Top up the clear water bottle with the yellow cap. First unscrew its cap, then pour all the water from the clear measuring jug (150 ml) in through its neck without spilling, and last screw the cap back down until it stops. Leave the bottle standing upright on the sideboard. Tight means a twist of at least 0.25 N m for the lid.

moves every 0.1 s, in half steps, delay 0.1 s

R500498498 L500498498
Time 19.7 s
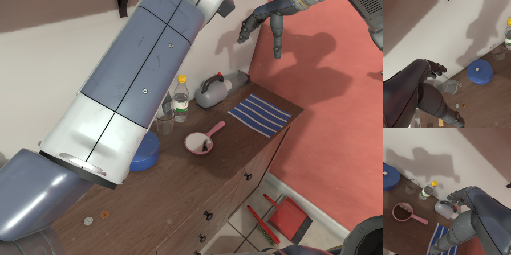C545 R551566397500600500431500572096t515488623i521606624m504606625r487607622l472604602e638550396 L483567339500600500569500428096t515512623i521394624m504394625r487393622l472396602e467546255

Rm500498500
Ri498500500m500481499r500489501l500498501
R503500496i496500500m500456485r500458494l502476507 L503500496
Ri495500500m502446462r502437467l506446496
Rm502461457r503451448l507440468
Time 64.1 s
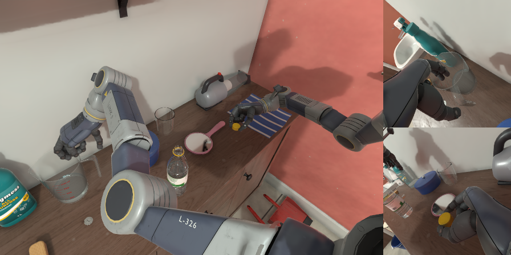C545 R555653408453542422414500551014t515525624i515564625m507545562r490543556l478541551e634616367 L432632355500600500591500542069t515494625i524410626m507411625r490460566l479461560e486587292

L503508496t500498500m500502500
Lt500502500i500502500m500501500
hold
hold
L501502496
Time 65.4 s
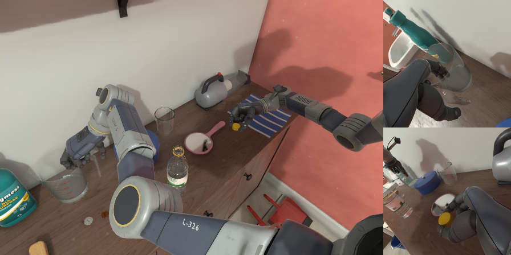C545 R555653408453542422414500551014t515525624i515564625m507545562r490543556l478541551e634616367 L432644354500600500592500540068t515495624i524412626m507412625r490460566l479461560e488591292

hold
hold
Lt500496500i500503500m500504500
Lt500495500i500504500m500505500
Lt500495500i500504500m500505500
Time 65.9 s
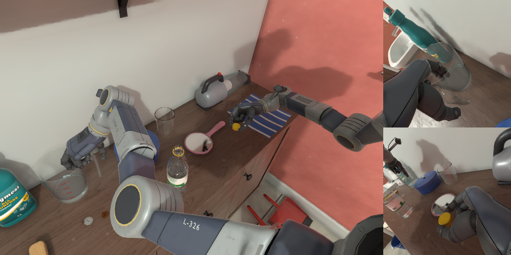C545 R555653408453542422414500551014t515525624i515564625m507545562r490543556l478541551e634616367 L432644354500600500592500540064t515493624i524414626m507414625r490460566l479461560e488591292

Lt500495500i500504500m500505500
Lt500496500i500504500m500505500
Lt500496500i500505500m500505500
Lt500496500i500505500m500505500
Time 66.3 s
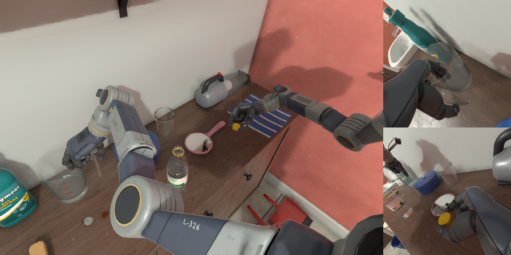C545 R555653408453542422414500551014t515525624i515564625m507545562r490543556l478541551e634616367 L432644354500600500592500540053t515487624i524419626m507421626r490460566l479461560e488591292

Lt500496500i500505500m500506500
Lt500496500i500505500m500501500
Lt500501500i500505500
Lt501489498i500505499m499507498r500500499l500500499
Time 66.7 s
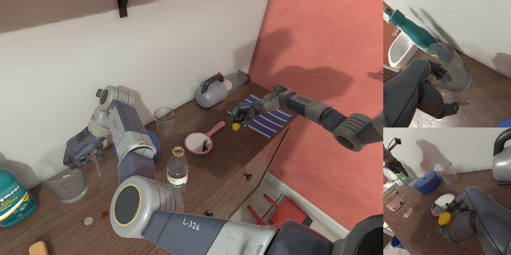C545 R555653408453542422414500551014t515525624i515564625m507545562r490543556l478541551e634616367 L432644354500600500592500540046t515485624i524424626m507423626r490460566l479461560e488591292

Lt502475495i499511498m499514496r500500497l500500497
Lt503465490i498516496m499518494
Lr500500497l501500497
Lt503466490i499518496m499519494r500500497
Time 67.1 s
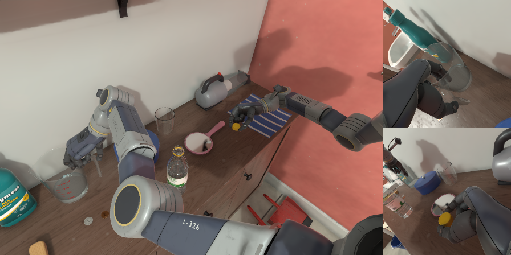C545 R555653408453542422414500551014t515525624i515564625m507545562r490543556l478541551e634616367 L432644354500600499592500540042t515482624i523425625m506425625r490460563l479460557e488591292

Ll501499498
Lr500500497l500500498
hold
Lr500499497l500500498
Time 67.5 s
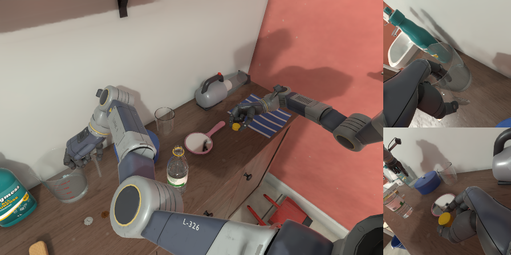C545 R555653408453542422414500551014t515525624i515564625m507545562r490543556l478541551e634616367 L432644354500600500592500540042t515482624i524425625m506425625r490460559l479460554e488591292

hold
hold
Rt500517496 Lr500499499l500499498
hold
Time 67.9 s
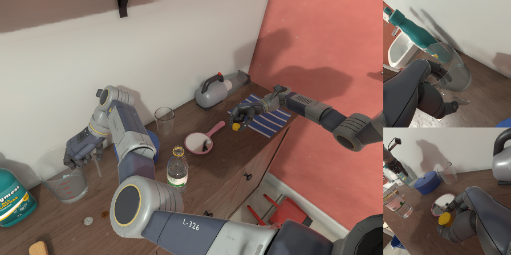C545 R555653408453542422414500551015t515525624i515564625m507545562r490543556l478541551e634616367 L432644354500600500592500540042t515482624i524425625m506425625r490459557l478459552e488591292

hold
L503492496m500518494r499499499l500499499
L503484496
L501472496e490486498
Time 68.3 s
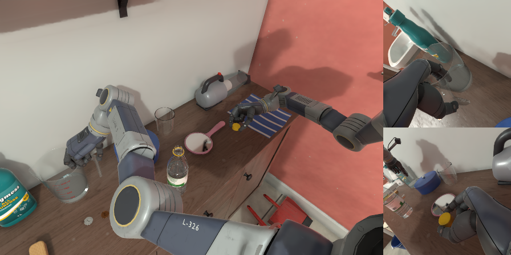C545 R555653408453542422414500551015t514525624i515564625m507545562r490543556l478541551e634616367 L433642354501600500592500540042t515482624i524425625m507425625r490458556l478458551e488591292

L498464498
L499468496
L503474496
hold
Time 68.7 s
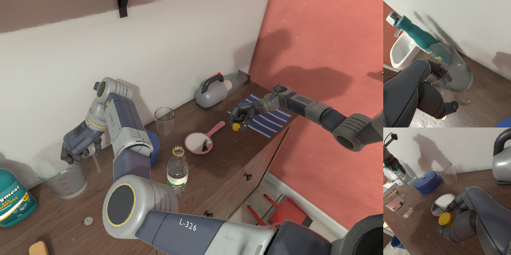C545 R555653408453542422414500551015t514525624i515564625m507545562r490543556l478541551e634616367 L432637354501600500592500540042t515482624i524425625m507425625r490458556l478458550e486588291

hold
L500496498500500502500
hold
hold
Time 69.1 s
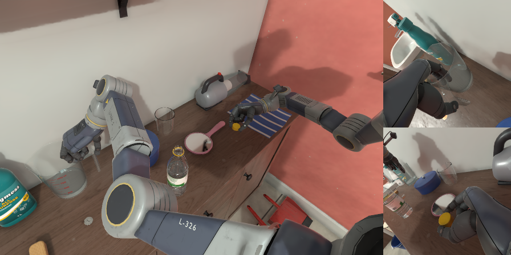C545 R555653408453542422414500551015t514525624i515564625m507545562r490543556l478541551e634616367 L432637354500600500592500540042t515482624i524425625m507425625r490458556l478458550e486588291

hold
L501492496
L501486496
Rt502518496 L503476496
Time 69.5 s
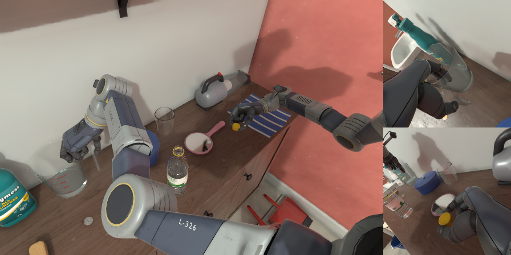C545 R555653408453542422414500551015t514525624i515564625m507545562r490543556l478541551e634616367 L432635354500600500592500540042t515482624i524425625m507425625r490458556l478458550e485588291

L503470496
L505466497
L510464500
L518464504500498502500
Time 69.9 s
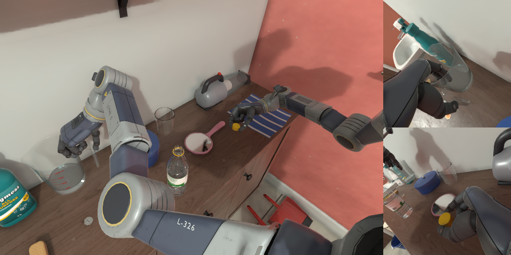C545 R555653408453542422414500551014t514525625i515564625m507545562r490543556l478541551e634616367 L433629354500600500592500540042t515482624i524425625m507425625r490458556l478458550e484586291

L527464509
L534464513500498502500
L540464516
L547466520500498502500
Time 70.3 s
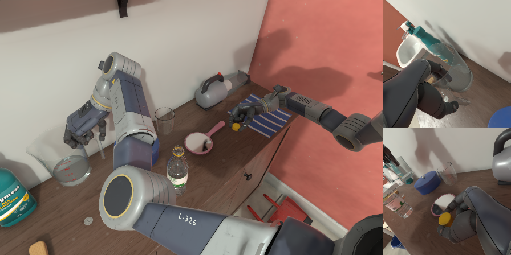C545 R555653408453542422414500551014t514525625i515564625m507545562r490543556l478541551e634616367 L440622358500600500591500542042t515482624i524425625m507425625r490458556l478458550e485584294

L553468523500496502500
L560474526500496500500
L567480530500494498500e526482536
Rt503518496 L575486535501494496500e531482537
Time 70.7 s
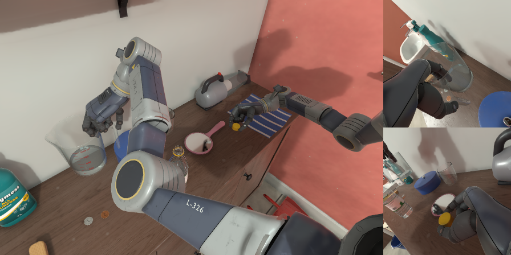C545 R555653408453542422414500551014t514525625i515564625m507545562r490543556l478541551e634616367 L455616366501600501589499545042t515482624i524425625m507425625r490458556l478458550e490582300

L578490538501494494500e538484542
L580494536504494493500e541488541
L580492536506494491500e540486536
L580488538506496489500
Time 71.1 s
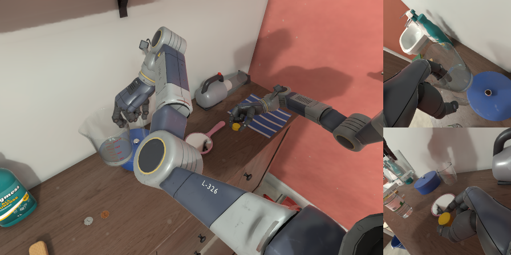C545 R555653408453542422414500551014t516525625i515564625m507545562r490543556l478541551e634616367 L471615374506600504587492549042t515482624i524425625m507425625r490458556l478458550e498579309

L580486536509496485500
L579484532512494482500
L576482529512494480500
L575476523513494478500
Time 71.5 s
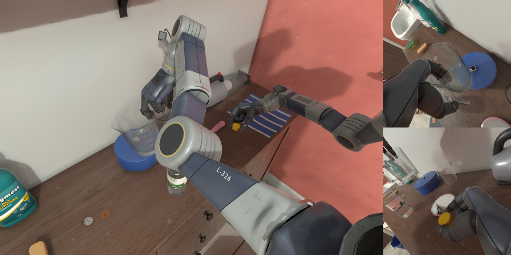C545 R555653408453542422414500551014t516525625i515564625m507545562r490543556l478541551e634616367 L489612383520597513583477551042t515482624i524425625m507425625r490458556l478458550e506577315

L574472517515494476500
L570466508517496475500e491492496
L566464499517496475500e468484486
L560464487517494475500e459486480
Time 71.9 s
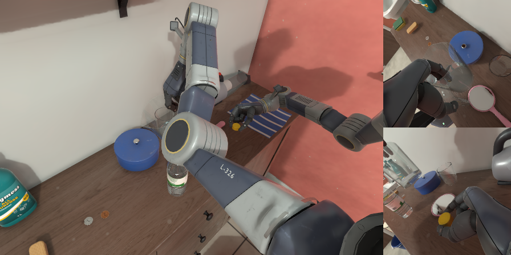C545 R555653408453542422414500551014t516525625i515564625m507545562r490543556l478541551e634616367 L506605387537589526574455550042t515482624i524425625m507425626r490458556l478458550e504575314

L557464479517494475500e460496476
L553464472515496474500e465506473
Rt500518495 L547466469515496476500e471512474
L540468465514496480500e474516475
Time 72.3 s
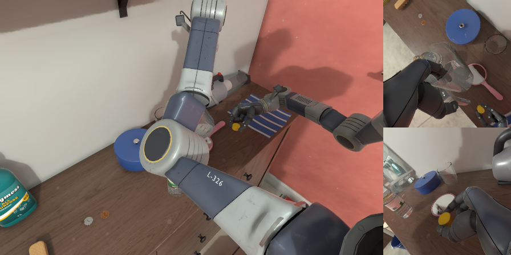C545 R555653408453542422414500551014t516525625i515564625m507545562r490543556l478541551e634616367 L519598382550577539562436546042t515482624i524425625m507425626r490458556l478458550e497577308

L534470464512498482500e477518473
L526474462509498484500e480516476
L519478465509498485500e478512475
L514484468508498489500t504466490i498518496r500499500e478508475
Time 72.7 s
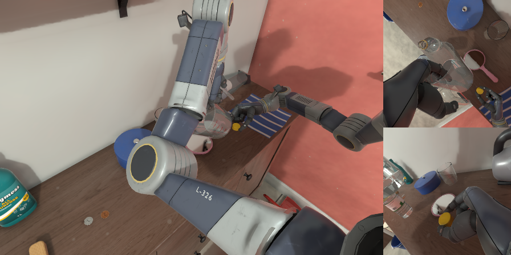C545 R555653408453542422414500551014t515525625i515564626m507545562r490543556l478541551e634616367 L525592376558567546553426541042t515482624i524425625m507425625r490458556l478458550e492581303

L510488471506498491500e482506478
L507492477504500493500e485504483
L503494484e488500487
L502496490e493498493
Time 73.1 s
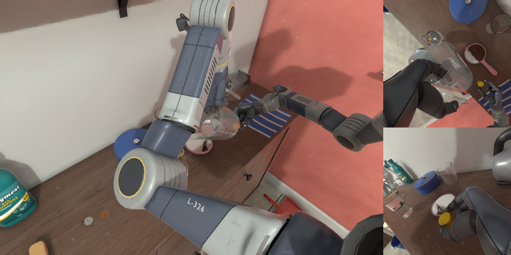C545 R555653408453542422414500551014t515525625i515564626m507545562r490543556l478541551e634616367 L527590371561562549549422539042t516482624i524425625m507425625r490457556l478458550e489582299

Le497498495
L501498496500500498500
hold
Rt503517495
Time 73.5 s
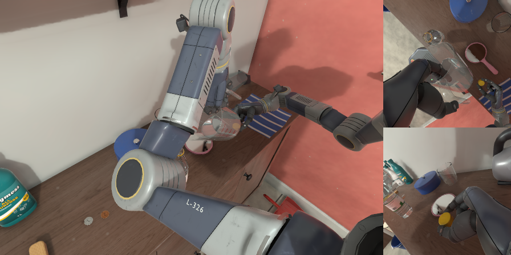C545 R555653408453542422414500551014t515525625i515564626m507545562r490543556l478541551e634616367 L527590371562562549548421539042t516482624i524425625m507425625r490457556l478458550e488582299

hold
hold
L498496498502500500500
hold
